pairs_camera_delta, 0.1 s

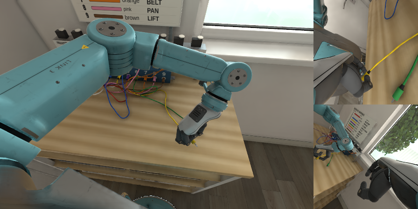R 401 34 215, -15 40 90, -26 -90 35, 10, tips 17 29 106, 18 65 107, 6 44 74. L 107 116 420, 14 77 62, 86 -40 30, 1, tips 18 -35 106, 19 -57 108, 7 -44 64. Base. Camera 446, 0 -61 -79

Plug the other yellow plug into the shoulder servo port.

R: grip=+1 thumb thumb_x=+0 thumb_y=+0 thumb_z=+0 index index_x=+0 index_y=+0 index_z=+0 middle middle_x=+0 middle_y=+0 middle_z=+0 | L: position x=-11 y=-9 z=+1 rotation rx=+0.3 ry=-2.1 rz=-2.8 grip=-1 thumb thumb_x=+0 thumb_y=-5 thumb_z=-2 index index_x=+1 index_y=+5 index_z=-2 middle middle_x=+0 middle_y=+0 middle_z=-1 | base forward=+0 left=+0 turn_left=+0.0
